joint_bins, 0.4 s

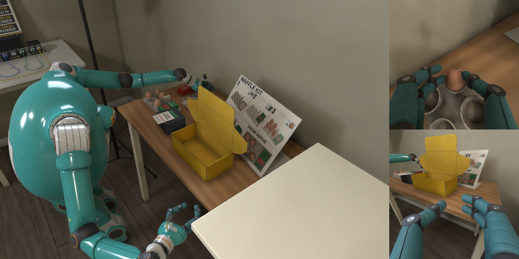R joints -2 30 65 94 111 -93 18, 306 -532 111, 81 57 -12, 58 -81 9, 28, tips 0 -23 145, 12 22 147, -12 22 147. L joints 69 27 -29 51 -141 46 -96, 787 167 53, 76 -20 -62, -41 -89 -21, 33, tips 0 23 146, 12 -31 147, -12 -23 148. Torso joints 470. Base. Camera 67 -1057 916, 35 70 -62, 89 -45 0

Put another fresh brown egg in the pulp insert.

128 128 128 128 128 128 128 57 128 128 128 128 128 128 128 128 128 131 132 128 136 129 137 131 37 128 128 128 128 128 128 128 128 128 128 128 128 128
